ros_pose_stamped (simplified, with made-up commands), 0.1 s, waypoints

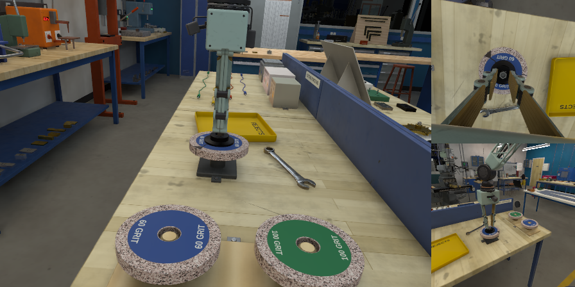R 548 -640 132, 0 0 -100, 100 0 0, 30. Base. Camera -151 -644 358, 92 2 -38, 4 -100 6
pose: {position: {x: 0.5485, y: -0.6401, z: 0.1320}, orientation: {x: 0.708, y: 0.706, z: 0.001, w: 0.000}}
gripper: {position: 0.0301}
base: {forward: 0.0000, left: 0.0000, turn_left: 0.000}

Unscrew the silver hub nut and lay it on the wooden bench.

pose: {position: {x: 0.5485, y: -0.6401, z: 0.1220}, orientation: {x: 0.704, y: 0.710, z: 0.000, w: 0.002}}
base: {forward: -0.0004, left: 0.0001, turn_left: 0.000}
